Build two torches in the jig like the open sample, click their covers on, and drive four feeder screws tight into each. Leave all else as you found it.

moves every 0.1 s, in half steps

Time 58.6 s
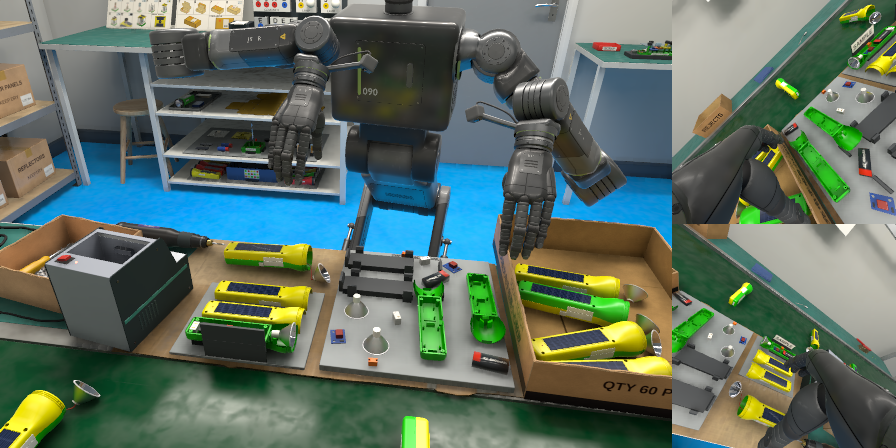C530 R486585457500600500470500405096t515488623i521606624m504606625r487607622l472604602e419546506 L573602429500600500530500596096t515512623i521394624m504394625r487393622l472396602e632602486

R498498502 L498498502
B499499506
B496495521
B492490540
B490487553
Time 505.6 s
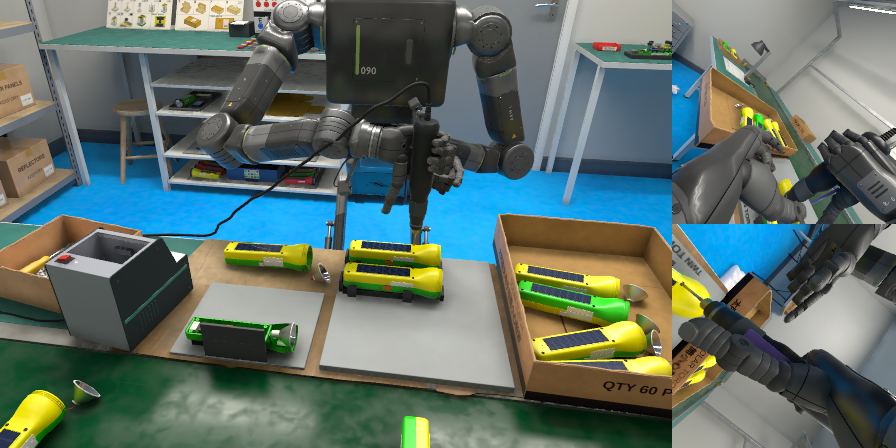C530 R549582444563505423577511563013t623506525i520537583m505531582r487538582l473534581e438592507 L548599474464505407407499536053t515500624i515407625m506457574r491460566l479461559e611618551

R499502498 L482504466500498500500t500494500i500505500
R501508497 L473508453500496500500t500494500i500505500
R501512497 L468508442501496502500t500494500i500505500
R502516499t499493508 L468510436501496502500t500495500i500505500
R502518499t499493506 L474508444t500495500i500505500
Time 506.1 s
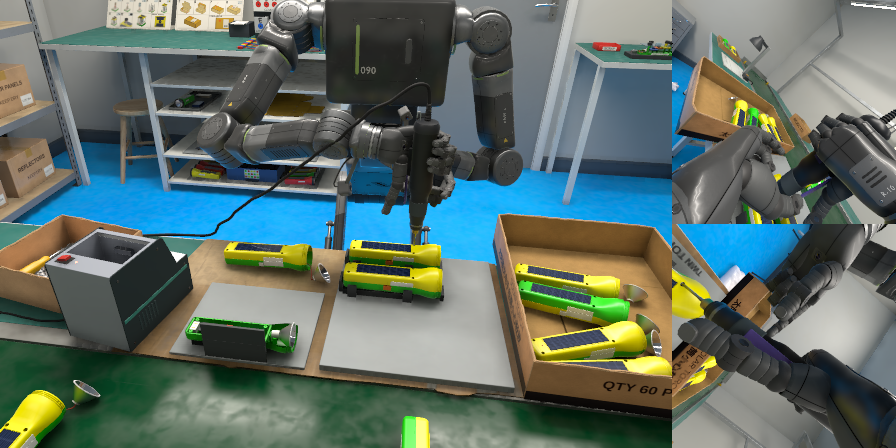C530 R549582444563505423577510563015t623504527i520537583m505531582r487538582l473534581e439592507 L541601462467505406406499533039t515490624i515416625m506457574r491460566l479461559e601621544

R502520499t498493503r499502495 L480508458502498499500t500496500i500505500e472502469
R502520499t497494502 L489504476t500496500i500505500
Rt498497500 Lt500497500i500505500
R502520499t501503496 Lt500497500i500505500
Lt500496500i500505500
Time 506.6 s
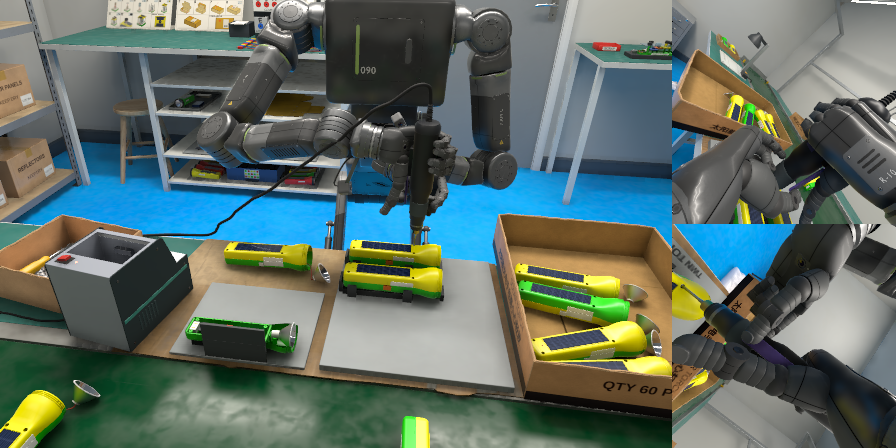C530 R549583444563507423577510563021t620498529i520537583m505531582r486538582l472534581e439592506 L539602457468505405405499532030t515485624i515423625m506457574r491460566l479461559e597621539

Lt500496500i500505500
R501520502t501501506 Lt500501500i500505500
Rt500501510 Li500505500
Rt499500511 Li500505500
R501522502t498496503 L501502497t500499500i500501500
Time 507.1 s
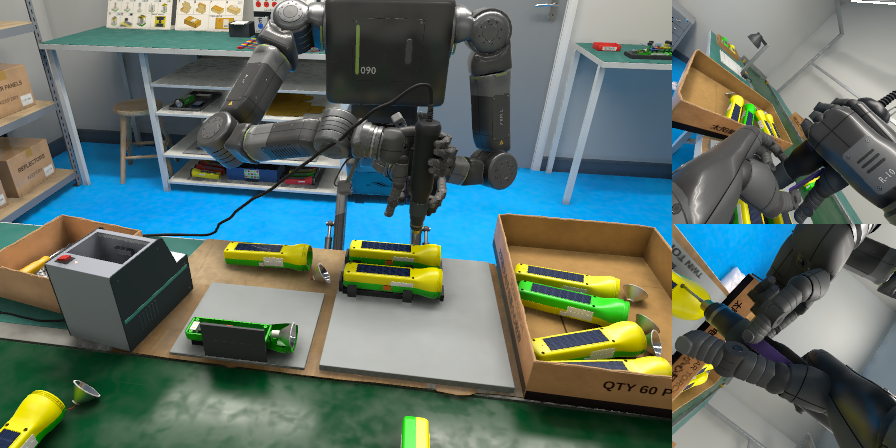C530 R549583444563507423577510563016t622503536i520537583m505531582r486538582l472534581e439592506 L539602457468505405405499532027t515485624i515429626m506457574r491460566l479461559e597621539

R500524500t500500495 Lt501487498i501512497m500499499r499499499l500500499
R500526500t500499494 L501504497t502474495i503523493m500500497r500500497l500500497
R500528500 L501506497t503466491i505531488r500500497
R501530502t500498500 L501506497t503471492m500500497r500500497l501500497
R501530502t500500498 L502502499t501471491i502532487m501500497r500500497l501499498
